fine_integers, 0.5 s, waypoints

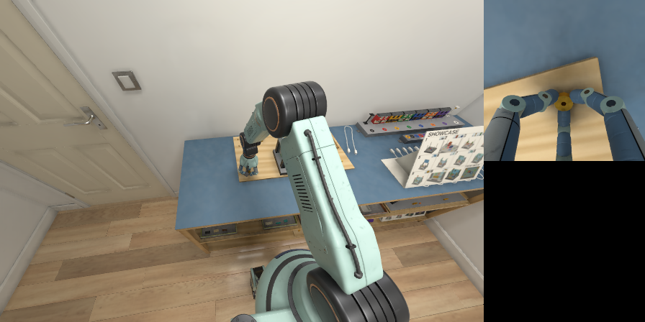R 512 103 28, -1 0 -100, 72 69 -1, 18, tips 0 -17 146, 14 9 146, -16 8 146. Base. Head -7 53. Camera 42 200 764, 60 -8 -80, -13 -99 0
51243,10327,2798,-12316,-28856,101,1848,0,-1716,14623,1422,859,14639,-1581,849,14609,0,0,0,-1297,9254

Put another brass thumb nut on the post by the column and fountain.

51285,9766,7699,-12317,-28855,101,366,0,-676,14153,90,98,13888,-288,95,13879,0,-20,0,-1300,9248
